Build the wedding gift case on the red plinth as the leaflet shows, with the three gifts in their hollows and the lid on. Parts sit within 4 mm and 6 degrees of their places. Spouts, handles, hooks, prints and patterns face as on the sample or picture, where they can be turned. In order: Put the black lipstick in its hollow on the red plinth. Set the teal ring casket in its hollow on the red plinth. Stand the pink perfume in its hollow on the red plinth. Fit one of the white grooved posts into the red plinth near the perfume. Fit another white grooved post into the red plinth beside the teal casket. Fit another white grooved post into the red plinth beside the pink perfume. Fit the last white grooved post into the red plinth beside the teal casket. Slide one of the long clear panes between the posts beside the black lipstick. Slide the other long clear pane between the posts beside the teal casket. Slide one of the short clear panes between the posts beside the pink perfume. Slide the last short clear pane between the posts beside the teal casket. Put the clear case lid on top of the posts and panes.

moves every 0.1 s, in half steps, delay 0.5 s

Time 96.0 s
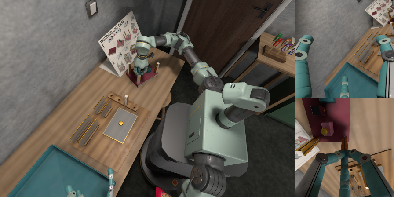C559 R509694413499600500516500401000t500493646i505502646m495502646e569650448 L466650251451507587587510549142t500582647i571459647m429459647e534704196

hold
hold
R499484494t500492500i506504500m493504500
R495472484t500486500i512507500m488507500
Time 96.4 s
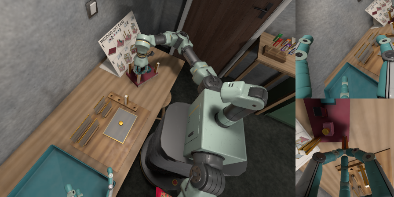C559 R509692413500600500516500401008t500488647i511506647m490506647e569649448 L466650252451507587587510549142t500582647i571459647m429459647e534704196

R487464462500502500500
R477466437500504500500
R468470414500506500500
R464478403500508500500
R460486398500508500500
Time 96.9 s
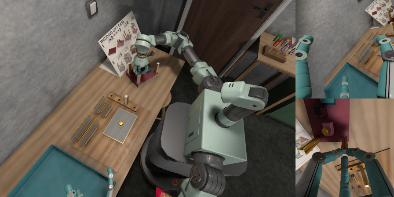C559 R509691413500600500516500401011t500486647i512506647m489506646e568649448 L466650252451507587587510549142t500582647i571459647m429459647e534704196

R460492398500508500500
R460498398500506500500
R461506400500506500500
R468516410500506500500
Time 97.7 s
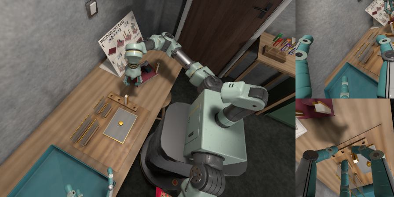C559 R497684384500600500509500400036t500474647i523513647m478513647e543645433 L466650252451507587587510549142t500582647i571459647m429459647e534704196

hold
hold
hold
hold
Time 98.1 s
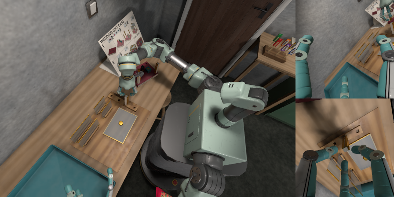C559 R491688369501600501507501400036t500474647i523513647m478513647e532648423 L466650251451507587587510549142t500582647i571459647m429459647e534704196

hold
R504498502
R505498504
hold
hold
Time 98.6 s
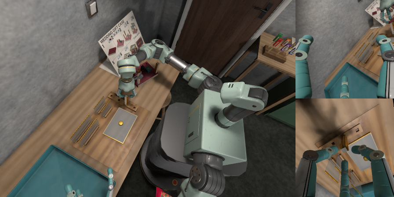C559 R491691368500600500506500400036t500474647i523513647m478513647e532649423 L466650251451507587587510549142t500582647i571459647m429459647e534704196

hold
R501510502501498502500
R501522502
R501532502
R503532501
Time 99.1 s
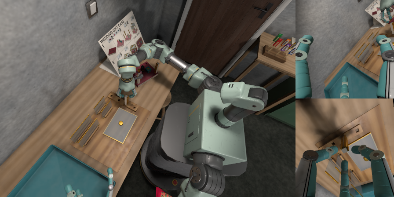C559 R491691368500600500506500400036t500474647i523513647m478513647e532649423 L466650252451507587587510549142t500582647i571459647m429459647e534704196

R504530502
R504526502
hold
R503506501
hold
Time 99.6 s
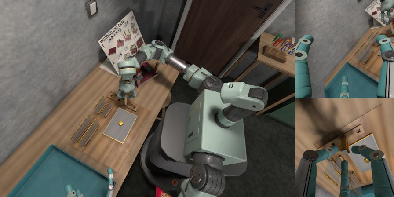C559 R491694368500600500507500400036t500474647i523513647m478513647e532651423 L466650251451507587587510549142t500582647i571459647m429459647e534704196

Rt500505500i495497500m504498500
Rt500506500
Rt500506500i494497500m504498500
Rt500506500i494497500m504497500
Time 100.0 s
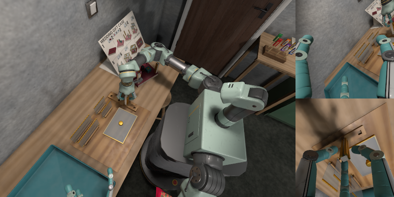C559 R491699369500600500507500400036t500474647i523513647m478513647e533655423 L466650252451507587587510549142t500582647i571459647m429459647e534704196

Rt500506500i494497500m504497500
Rt500506500i494497500m504497500
Rt500501500i494497500m501500500
Rt500503498i496498498m504498498
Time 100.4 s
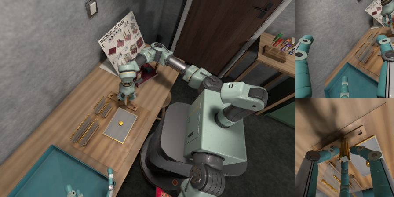C559 R491700368500600500507500400028t500478647i519511647m480511647e533655423 L466650251451507587587510549142t500582647i571459647m429459647e534704196

Rt500507497i492495495m509495496
Rt500510495i490494493m513492493
Rt500508496i493495495m510494495
Ri494496496
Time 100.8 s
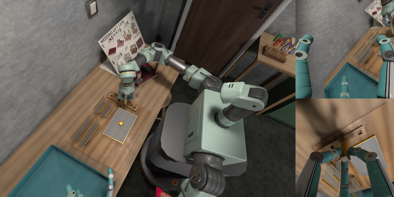C559 R491700368500600500507500400019t500484648i514508648m483510647e533655423 L466650251451507587587510549142t500582647i571459647m429459647e534704196

Rt500507497m508493496
hold
hold
R503480501
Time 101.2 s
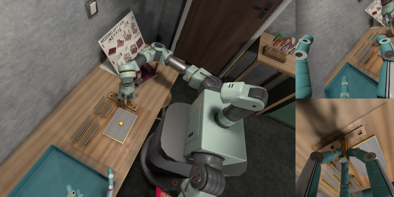C559 R491700368500600500507500400015t500485647i511507646m484509647e533655423 L466650252451507587587510549142t500582647i571459647m429459647e534704196

R504462502
R508446505500504500500
R514444512500508500500
R531452528500520500500
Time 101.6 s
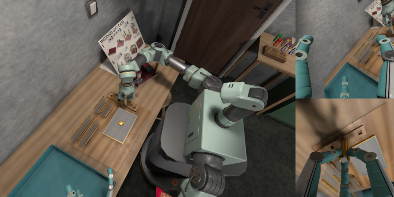C559 R491700368500600500507500400015t500484646i511507646m484509647e533655423 L466650251451507587587510549142t500582647i571459647m429459647e534704196

R544462543500530500500i494497497m508492495
R556472555500538500500
R556474560500542500500
R554478563500544500500
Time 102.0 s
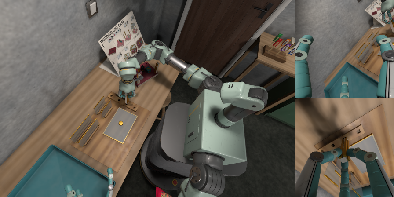C559 R492693369500600500505500400015t500484647i511507646m484509647e532652423 L466650251451507587587510549142t500582647i571459647m429459647e534704196

R549480564499544498500e562486547
R548482565499544498500e563490544
R543484565500544500500
R541486566500542500500t500509496m509491494
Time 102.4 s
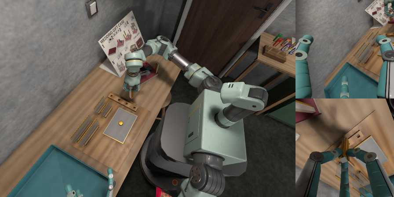C559 R500686377500600501486501401015t500484647i511507646m484509646e538648429 L466650252451507587587510549142t500582647i571459647m429459647e534704196

R540486567500542500500
R538488568500544500500i494496497m510491494
R535490567502544499500
R532492569502544499500t499510496
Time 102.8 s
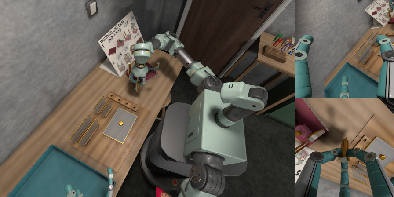C559 R508683389500600500458500409015t500484647i511507646m484509646e550646438 L466650252451507587587510549142t500582647i571459647m429459647e534704196

R528492572502542499500e562488522
R527492573500542500500t499510495m511490494e563490521
R526494571500544500500t499510495e559492516
R524496572500544500500t499510495i493495497m511490493
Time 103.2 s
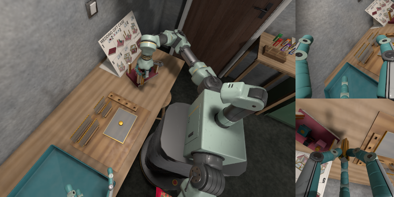C559 R515681401500600500434500424015t500484647i511507646m484509646e563646445 L466650252451507587587510549142t500582647i571459647m429459647e533704196

R520498574500544500500
R516498574500542500500t499510495
R514500575502544499500t499510495i493495496m512490493
R513504573503544501500t499511495
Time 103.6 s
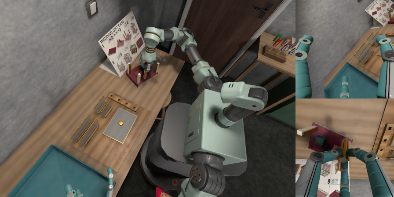C559 R520680415500600500416500445015t500485647i511507646m484509646e575645450 L466650252451507587587510549142t500582647i571459647m429459647e533704196

R512506575503544501500t499511495
R508510577501542502500
R505512579500542500500
R501518581500544500500
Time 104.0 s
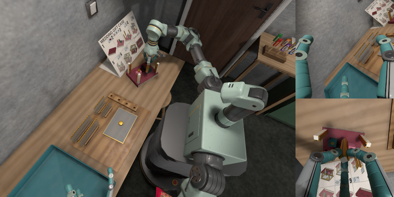C559 R524680428501600500404500471015t500484647i511507646m484509646e584645452 L466650252451507587587510549142t500582647i571459647m429459647e533704196

R498524580500544500500
R497536574501540502500
R494544564503534501500
R495546543503522501500
